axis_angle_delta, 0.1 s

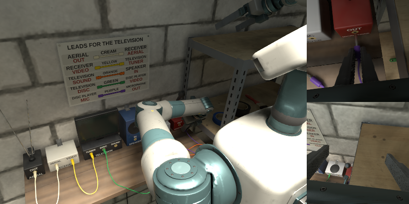R 551 -331 621, 79 14 -59, 7 -99 -14, 128. L 630 -230 42, 47 -1 -88, -1 -100 0, 13. Base. Camera -127 425 817, 74 -43 -52, -48 -87 3

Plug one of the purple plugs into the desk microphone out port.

right position: 0.0 0.0 0.0
left position: 0.8 0.0 0.0; gripper: 0.0
base: 0.0 0.0 0.0
